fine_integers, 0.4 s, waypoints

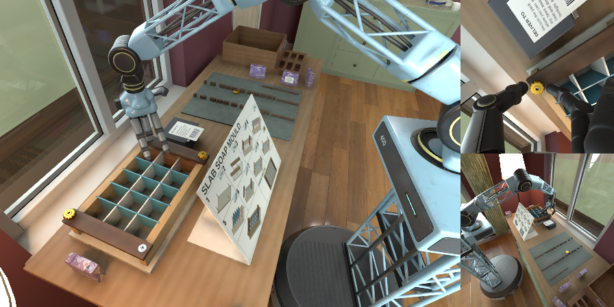R 890 -136 119, 1 0 -100, -62 79 0, 35, tips 0 -30 176, 30 125 157, 0 28 178, -30 125 157. Base. Camera 549 500 726, 4 -70 -72, -99 -12 6
88950,-13562,11889,-10236,29624,-4,3503,0,-3020,17599,3034,12477,15697,0,2813,17834,-3034,12480,15670,0,0,0

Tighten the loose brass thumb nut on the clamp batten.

88975,-13518,11845,-20066,24025,-83,3638,0,-3075,17590,3034,12504,15692,0,2889,17856,-3034,12426,15724,26,-1,3
